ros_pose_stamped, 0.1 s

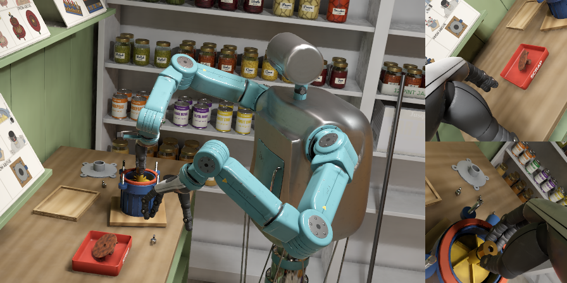R 482 -189 1028, 0 0 -100, -20 -98 0, 16, tips 15 30 124, 24 63 126, 6 61 125. L 512 271 1092, 0 0 -100, -71 71 0, 95, tips 15 9 124, 21 -98 126, 4 -103 126. Base. Camera 861 1459 1760, -33 -88 -35, -94 31 9
right_pose: {position: {x: 0.4822, y: -0.1888, z: 1.0277}, orientation: {x: -0.995, y: 0.099, z: 0.000, w: 0.002}}
right_gripper: {position: 0.0165}
right_thumb: {thumb_x: 0.0148, thumb_y: 0.0303, thumb_z: 0.1242}
right_index: {index_x: 0.0239, index_y: 0.0627, index_z: 0.1259}
right_middle: {middle_x: 0.0065, middle_y: 0.0609, middle_z: 0.1249}
left_pose: {position: {x: 0.5122, y: 0.2706, z: 1.0920}, orientation: {x: 0.383, y: -0.924, z: 0.002, w: 0.002}}
left_gripper: {position: 0.0947}
left_thumb: {thumb_x: 0.0152, thumb_y: 0.0092, thumb_z: 0.1239}
left_index: {index_x: 0.0208, index_y: -0.0983, index_z: 0.1264}
left_middle: {middle_x: 0.0044, middle_y: -0.1026, middle_z: 0.1256}
base: {forward: 0.0000, left: 0.0000, turn_left: 0.000}

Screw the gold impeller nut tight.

right_pose: {position: {x: 0.4840, y: -0.1884, z: 1.0278}, orientation: {x: -0.997, y: 0.081, z: 0.000, w: 0.002}}
right_gripper: {position: 0.0177}
right_thumb: {thumb_x: 0.0149, thumb_y: 0.0293, thumb_z: 0.1242}
right_index: {index_x: 0.0234, index_y: 0.0643, index_z: 0.1260}
right_middle: {middle_x: 0.0065, middle_y: 0.0625, middle_z: 0.1250}
left_pose: {position: {x: 0.5126, y: 0.2709, z: 1.0918}, orientation: {x: 0.383, y: -0.924, z: 0.002, w: 0.002}}
left_gripper: {position: 0.0949}
left_thumb: {thumb_x: 0.0153, thumb_y: 0.0088, thumb_z: 0.1243}
left_index: {index_x: 0.0210, index_y: -0.1027, index_z: 0.1249}
left_middle: {middle_x: 0.0045, middle_y: -0.1025, middle_z: 0.1256}
base: {forward: -0.0001, left: -0.0001, turn_left: 0.000}
